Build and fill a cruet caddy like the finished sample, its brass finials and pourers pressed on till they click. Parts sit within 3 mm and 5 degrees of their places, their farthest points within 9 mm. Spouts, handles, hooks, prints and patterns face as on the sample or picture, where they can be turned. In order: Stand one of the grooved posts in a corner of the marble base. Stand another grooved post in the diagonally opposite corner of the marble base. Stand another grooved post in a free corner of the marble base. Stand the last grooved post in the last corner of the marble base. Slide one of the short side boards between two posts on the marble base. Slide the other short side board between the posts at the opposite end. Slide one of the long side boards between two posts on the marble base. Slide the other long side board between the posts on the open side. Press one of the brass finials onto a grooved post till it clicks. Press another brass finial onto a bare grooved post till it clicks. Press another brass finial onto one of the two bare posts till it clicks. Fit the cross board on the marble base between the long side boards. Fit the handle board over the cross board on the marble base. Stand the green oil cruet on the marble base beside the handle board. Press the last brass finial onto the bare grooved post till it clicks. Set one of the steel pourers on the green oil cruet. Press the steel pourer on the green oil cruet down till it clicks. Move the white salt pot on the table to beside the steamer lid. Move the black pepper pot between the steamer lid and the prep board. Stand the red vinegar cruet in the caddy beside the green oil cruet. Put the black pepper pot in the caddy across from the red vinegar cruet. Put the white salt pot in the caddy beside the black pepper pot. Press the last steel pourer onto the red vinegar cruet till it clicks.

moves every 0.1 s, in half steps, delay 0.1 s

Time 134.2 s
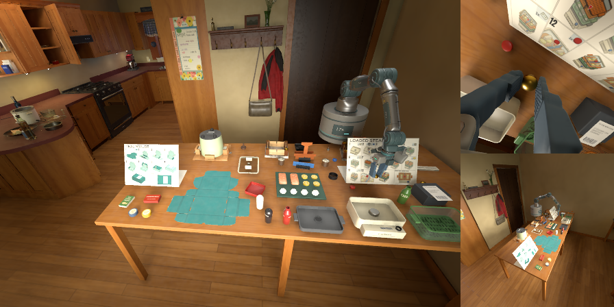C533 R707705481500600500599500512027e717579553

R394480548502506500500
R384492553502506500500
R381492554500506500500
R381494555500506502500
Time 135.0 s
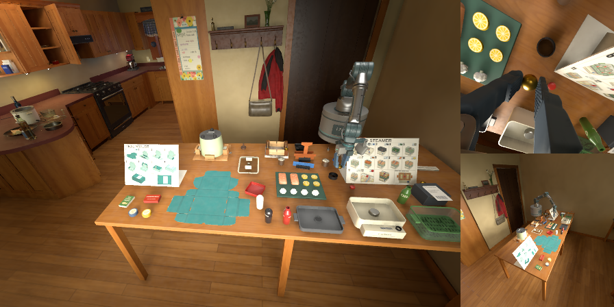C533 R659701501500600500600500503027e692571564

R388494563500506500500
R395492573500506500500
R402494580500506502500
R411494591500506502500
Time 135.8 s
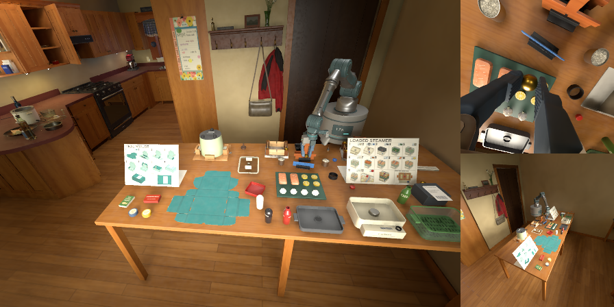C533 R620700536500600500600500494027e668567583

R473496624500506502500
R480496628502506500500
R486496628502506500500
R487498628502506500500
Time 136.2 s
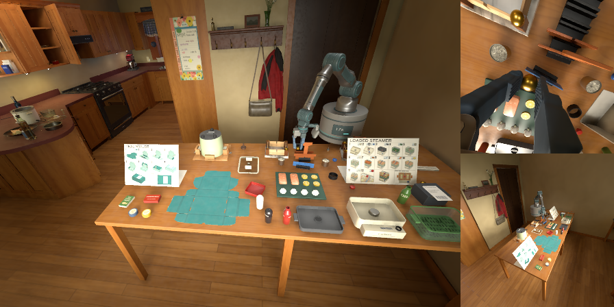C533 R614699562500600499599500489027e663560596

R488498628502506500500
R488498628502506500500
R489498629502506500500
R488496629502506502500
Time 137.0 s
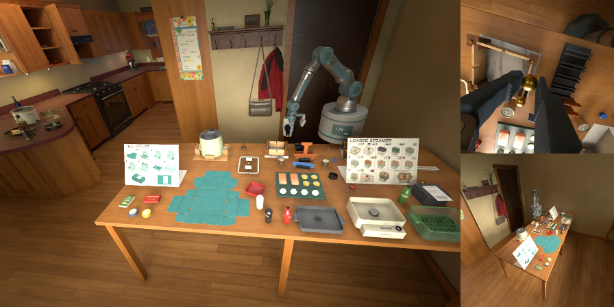C533 R608701614500600500598500481027e655554625

R500560522
R501552504
R502532502
R502512502
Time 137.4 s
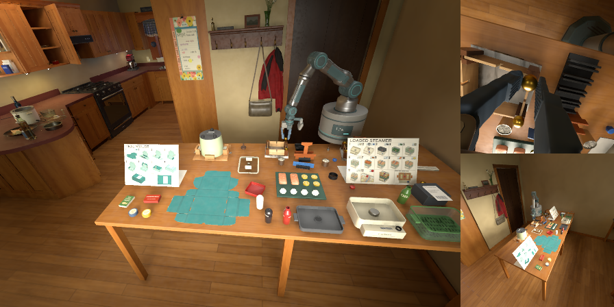C533 R607713618500600501598500481027e647562627

hold
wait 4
R504498499
hold
R504496499
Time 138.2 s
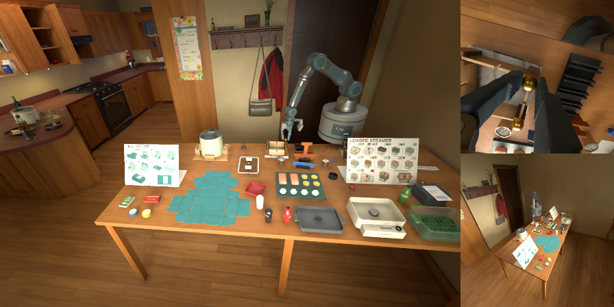C533 R607714618500600500598500481027e647563627

hold
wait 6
R502498502
R504502501
R506506501500502500500
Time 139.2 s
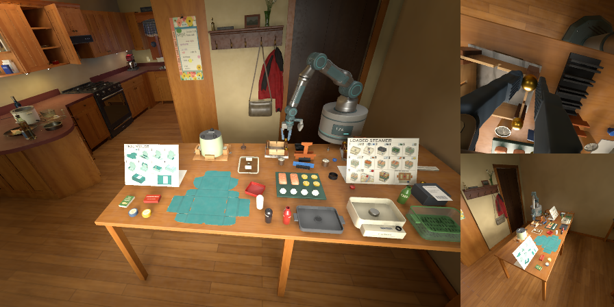C533 R607713618500600500598500481027e647562627

R504508501
R502508502
R502508502
R502508500
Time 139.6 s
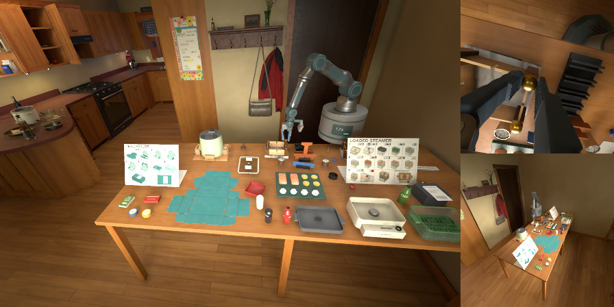C533 R608716618500600501598500480027e646564627

R502508500
R502508502
R502508502
R502498502
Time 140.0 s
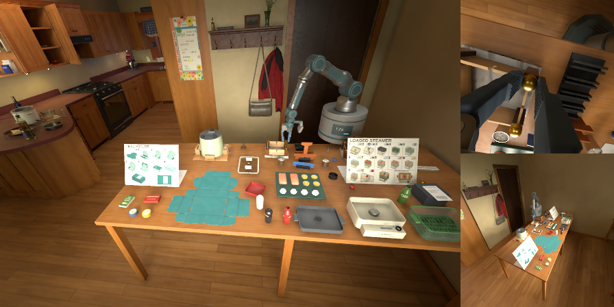C533 R608717618500600501598501480027e645565626

hold
hold
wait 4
R504502501
R504508501
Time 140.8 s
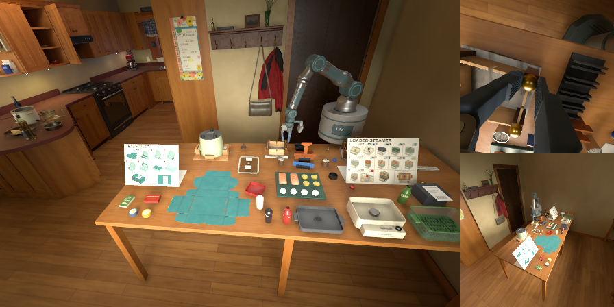C533 R608717618500600501598500480027e645565626

R504512499
R504516499
R502520500
R500496500
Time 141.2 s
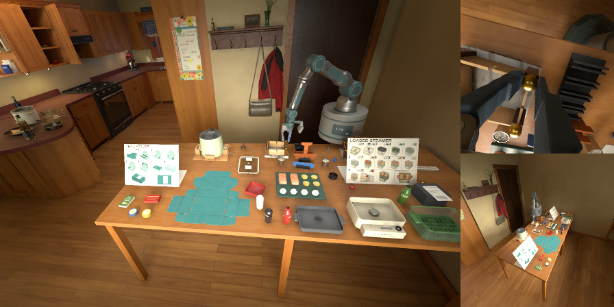C533 R608718618499600501598501480027e645566626

hold
hold
hold
hold
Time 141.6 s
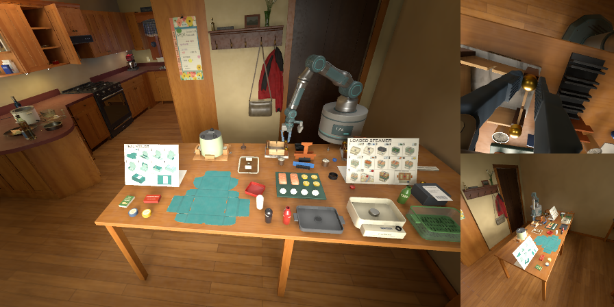C533 R608718618500600501598500480027e645566626

hold
R502498500498500500510
hold
hold
hold
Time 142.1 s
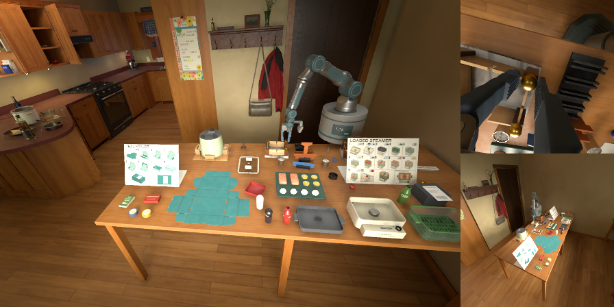C533 R608718618500600500598500480037e645566627

hold
hold
R504478501
R506454501
R506424501
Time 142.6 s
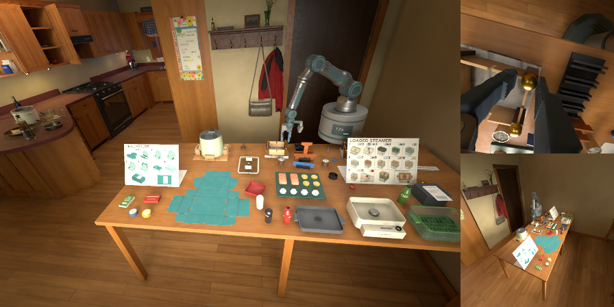C533 R608717618500600500598500480037e646565627

R506404501
R506386501
R508376498
R518374490
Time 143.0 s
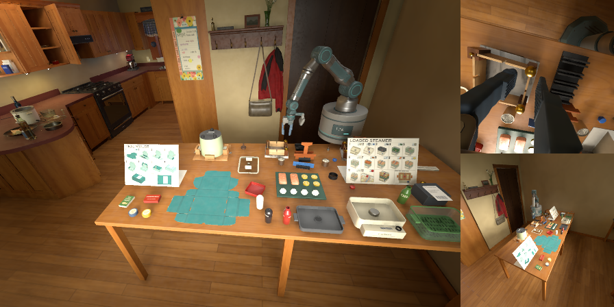C533 R608698618500600500598500480037e656551629

R532380479502500500500
R554396462502502500500
R573416450500508498500
R588442441500528498500
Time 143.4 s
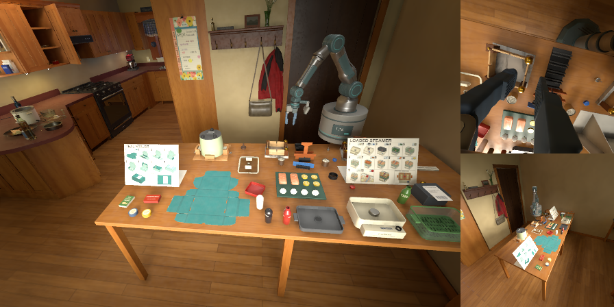C533 R616671612499600500598501479037e679533629

R594464435500546498500
R600482430499546498500
R604492427499540498500
R608498426497536499500
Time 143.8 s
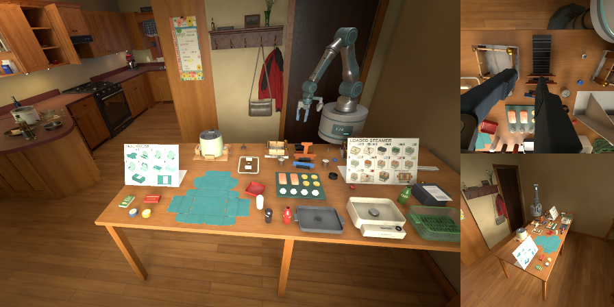C533 R633665600500600501589501455037e690528627

R609498424497534499500
R609498426499534498500
R608498424499534498500
R609500424499534498500
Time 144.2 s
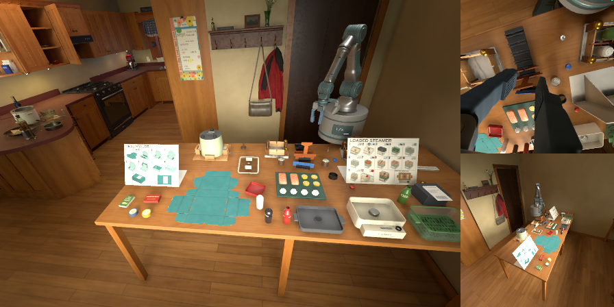C533 R655664585499600501575501434037e701525622

R609498426499532499500
R610498424497532497500
R609498423497534498503
R607498424497534498500
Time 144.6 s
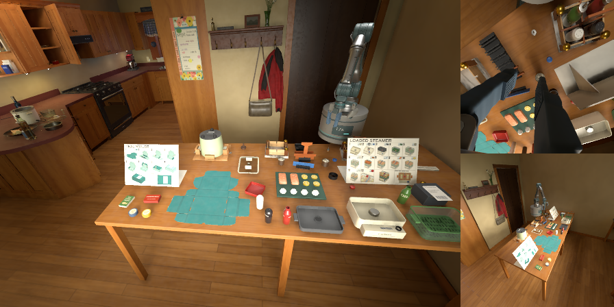C533 R677664569499600501558502418037e710524617

R607498425497534498500
R609498424496534498500
R609498425499534497500
R609498424499534497500
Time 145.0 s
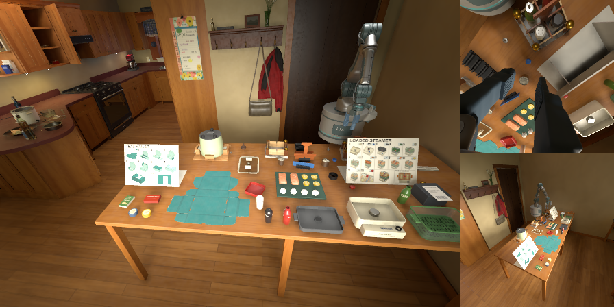C533 R699664553499600500536501407040e718525610

R608498425499534497500
R607498426497532497500
R608498424498532498500
R608498425498534498500
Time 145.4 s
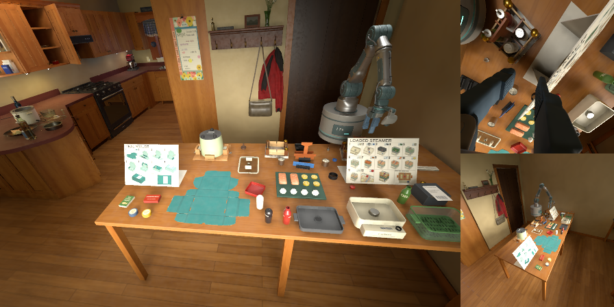C533 R721663538499600501513501401040e726528601

R607500425498534498500
R606498427498534498500
R606498426498534498500
R606498425498534498500
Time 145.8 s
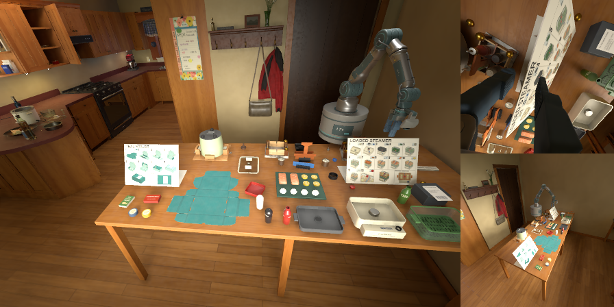C533 R746663520499600501485501401040e738536589

R606498426498534498500
R606500427498534499500
R605502427497536499500
R600514430499544498500
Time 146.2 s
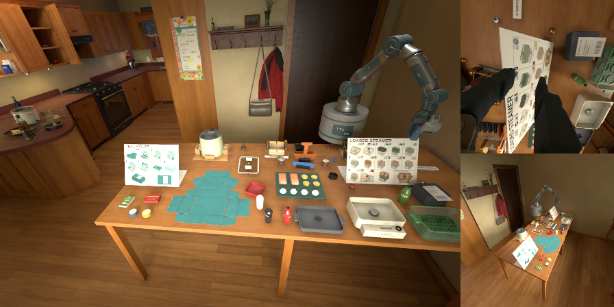C533 R765663506499600501465500406040e746543581

R593528435499548498500
R584556441497534499500
R572580450
R551604465
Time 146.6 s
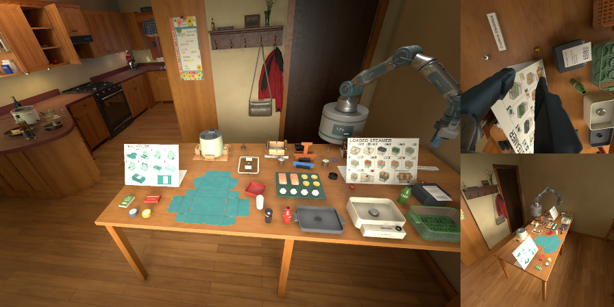C533 R787671491499600501438500421040e759562567

R531618478
R514626492498500497500
R504628499
R498628501
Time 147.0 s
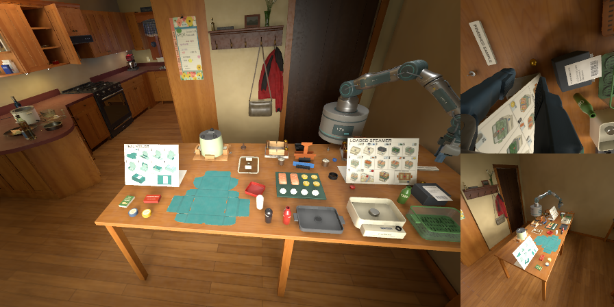C533 R793696486499600501438500422040e764579559

R497622502
R497606502
R498584504
R498556504
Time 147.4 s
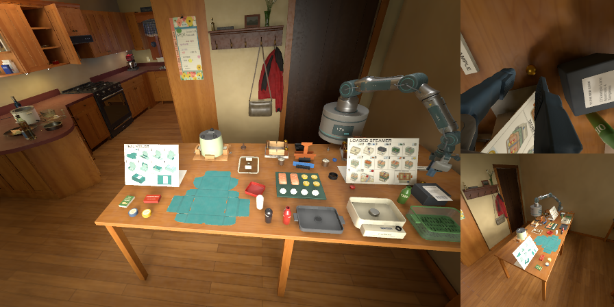C533 R793720486500600500438500421040e766595553

R500532503
R500512503
hold
hold
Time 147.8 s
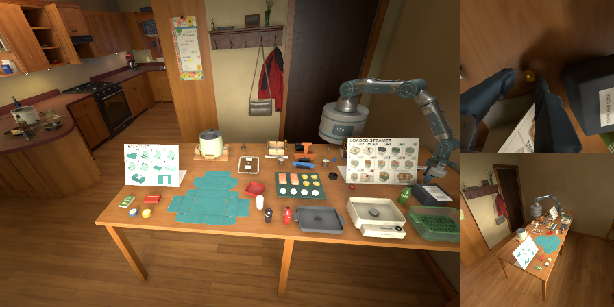C533 R793727486500600500438500421040e766598553

R498496501
R498498501
R498510501
R498524504
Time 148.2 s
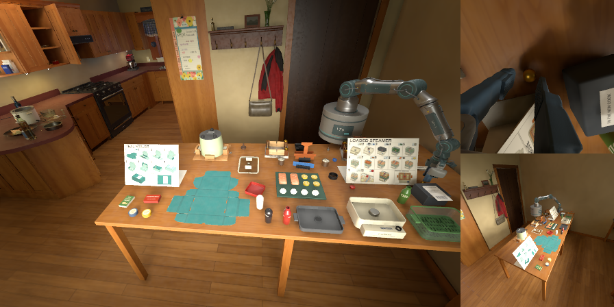C533 R793728486500600500438500421040e766599553

R498536504
R500536503500500500496
R501526504
R501516507
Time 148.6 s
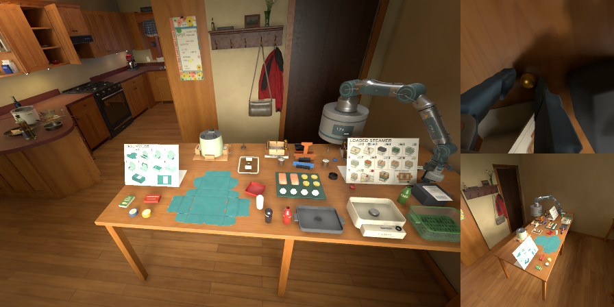C533 R793735486500600500438500421036e767605551

R502506506
hold
hold
R498496501500500500464
hold
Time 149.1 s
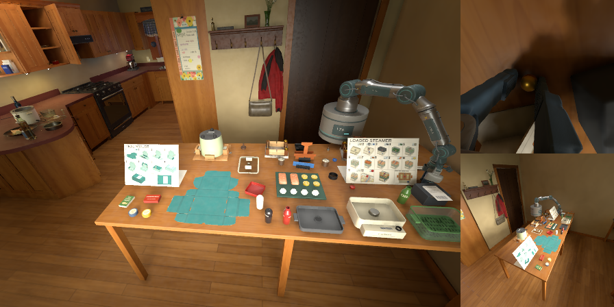C533 R794737487500600500438500421036e767606552

hold
hold
hold
hold
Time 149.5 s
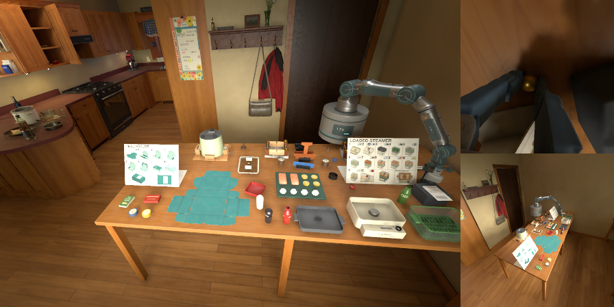C533 R794737487500600500438500421028e767606551

hold
R498498504
R497498505
hold
hold
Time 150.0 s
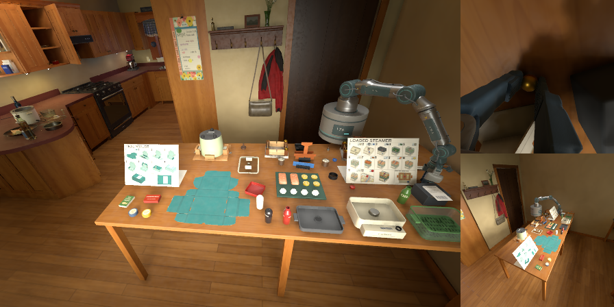C533 R793736487500600500438500421027e767606551

hold
R497478502
R498454504
R500422503
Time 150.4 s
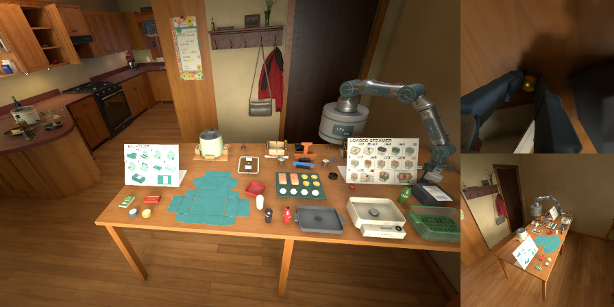C533 R793733487500600500438500421027e767602552

R500402503
R494388499
R484388500
R462406494
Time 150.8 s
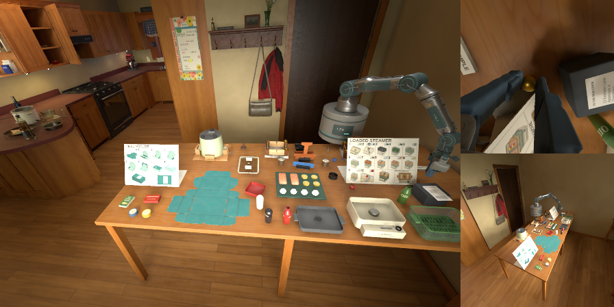C533 R792711487500600500438500421027e764586556

R436432487500498500500
R404462479
R386480475501498502500
R377490472501498502500
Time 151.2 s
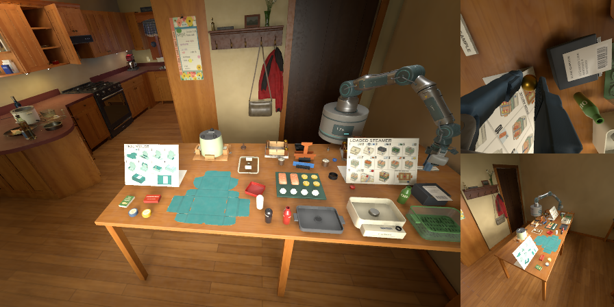C533 R777702483500600500439500421027e757579556

R375492472500498500500
R374492473500498500500
R375492474498498501500
R374492482
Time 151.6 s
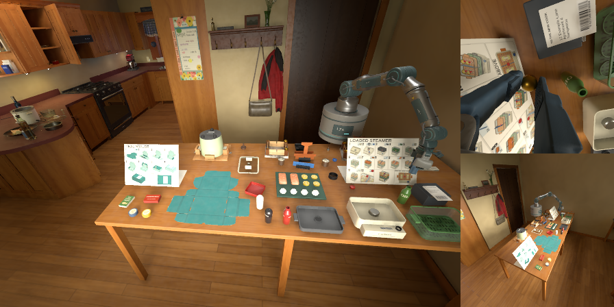C533 R751701477501600501440501420027e743579553

R373492490498498501500
R372492498
R373494509501498502500
R373494523501496502500
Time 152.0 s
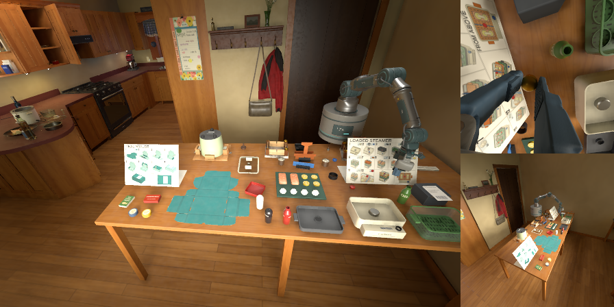C533 R725700474501600500441500419027e728579552

R377494535
R380494548498498501500
R384494557498496501500
R389496568
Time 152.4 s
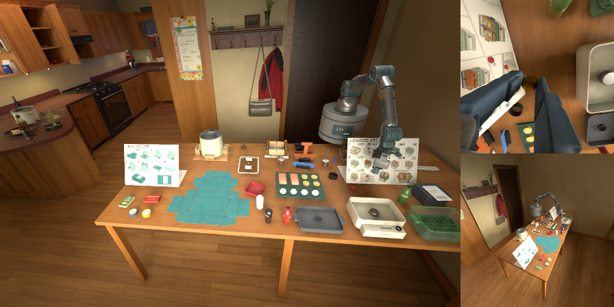C533 R696700483500600499444500417027e711574556

R394496575501498502500
R398498581501498502500
R400496581501496502500
R401498582
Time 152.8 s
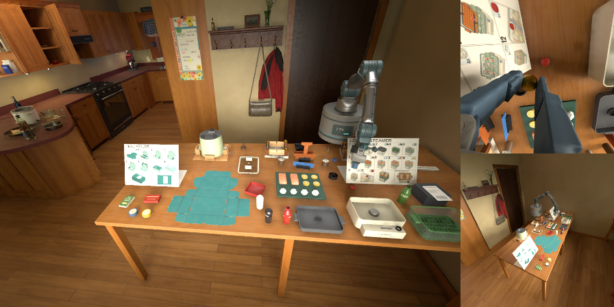C533 R677700497500600499445499416027e701569562

R400498581503498501500
R401498583503498501500
R401496582500496500500
R400496582
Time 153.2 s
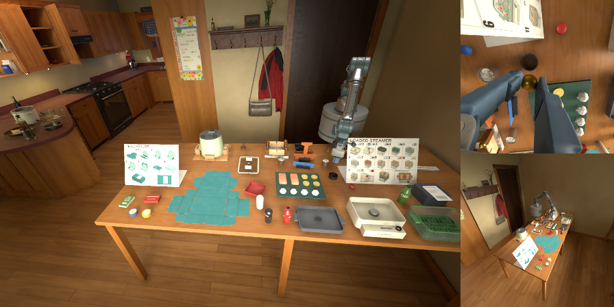C533 R653699516500600500448500415027e686564572

R402498582501498502500
R402498581501498502500
R402496581501496502500
R401496580
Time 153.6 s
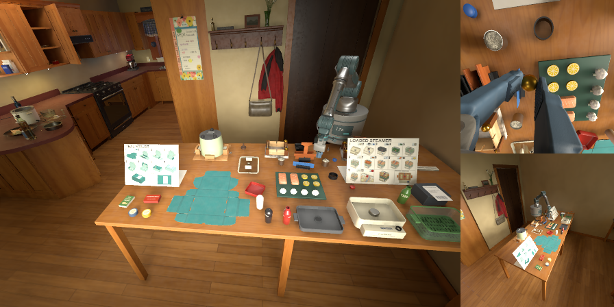C533 R634700531501600499449500414027e676563579

R402496581501498502500
R402498583501498502500
R402498582501496502500
R403498581
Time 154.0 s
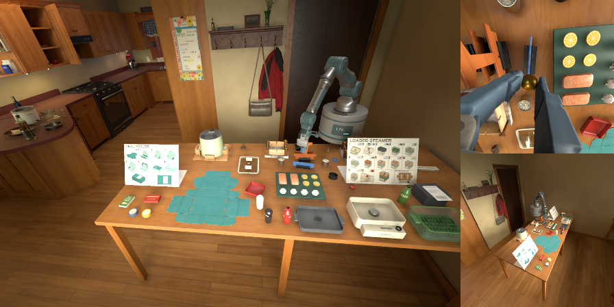C533 R613700548500600499451500413027e665565589

R403496580501498502500
R402496580501498502500
R403496581501496502500
R403496580
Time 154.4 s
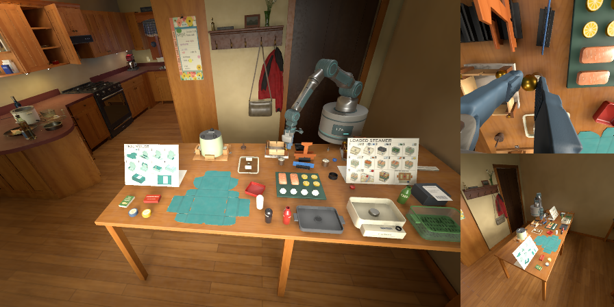C533 R592700565501600500453500412027e654569599

R403498581501498502500
R404498580501498502500
R406498579501496502500
R417508570
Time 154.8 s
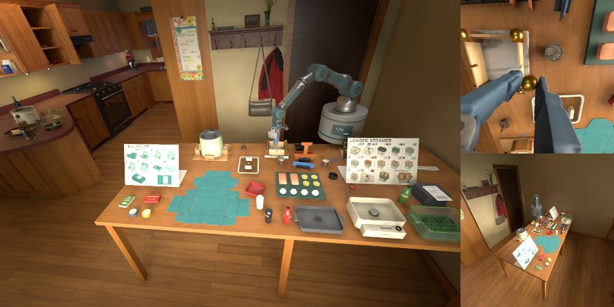C533 R571700581501600500455500411027e644577609

R434524556
R462546532
R487558513
R499550503
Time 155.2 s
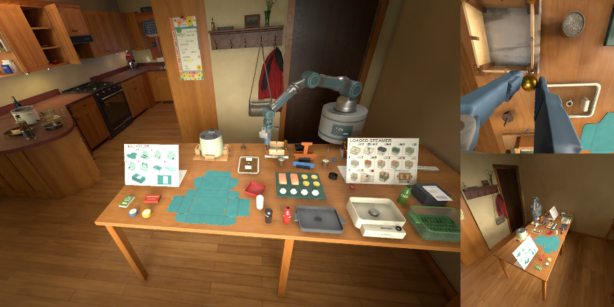C533 R559707591501600500455500410027e636590616

R503532501
R503512501
hold
R503496501
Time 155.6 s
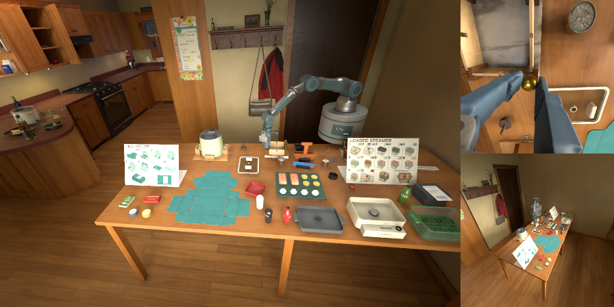C533 R558713591500600500455500411027e635596615

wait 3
R504496500
R506496499
R506496499
hold
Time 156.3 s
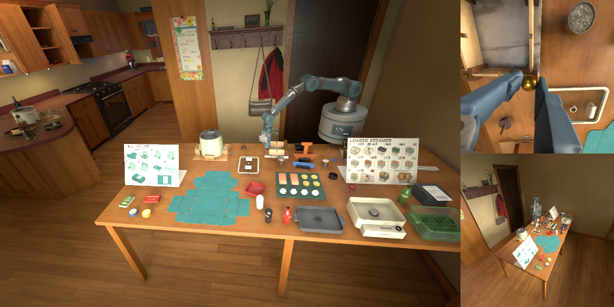C533 R559713591500600500455500411027e635595615

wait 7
R505498502
R509502500500498500500
R509506500
R506508499502500499500
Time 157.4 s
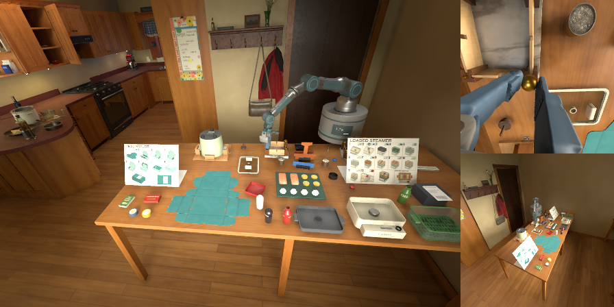C533 R560714591500600500456500410027e635595615

R503508501
R503508501500500500500
R503508501
R503508501
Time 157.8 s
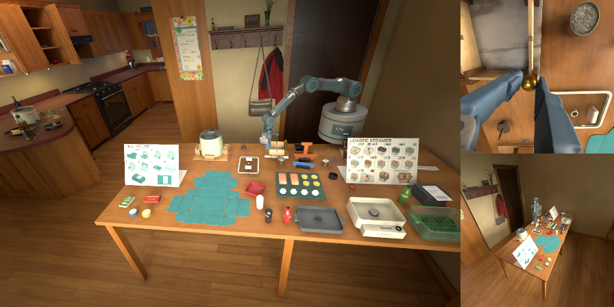C533 R560716591500600501456501410027e635597615

R503508501
R503508501
R503508501
R503508501
